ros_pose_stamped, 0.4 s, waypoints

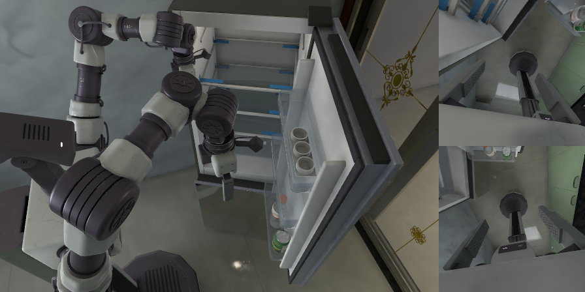R 439 -76 1422, 0 0 -100, 0 -100 0, 104. L 437 345 1340, 0 0 -100, 0 -100 0, 104. Camera 354 -454 2048, 13 60 -79, 96 -27 -4
right_pose: {position: {x: 0.4386, y: -0.0757, z: 1.4217}, orientation: {x: 1.000, y: 0.000, z: -0.001, w: 0.001}}
right_gripper: {position: 0.1040}
left_pose: {position: {x: 0.4367, y: 0.3451, z: 1.3405}, orientation: {x: 1.000, y: 0.000, z: 0.001, w: 0.002}}
left_gripper: {position: 0.1040}

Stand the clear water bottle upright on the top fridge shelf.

right_pose: {position: {x: 0.4391, y: -0.0749, z: 1.4136}, orientation: {x: 1.000, y: 0.000, z: -0.001, w: 0.000}}
left_pose: {position: {x: 0.4379, y: 0.3455, z: 1.3325}, orientation: {x: 1.000, y: 0.000, z: 0.001, w: 0.001}}
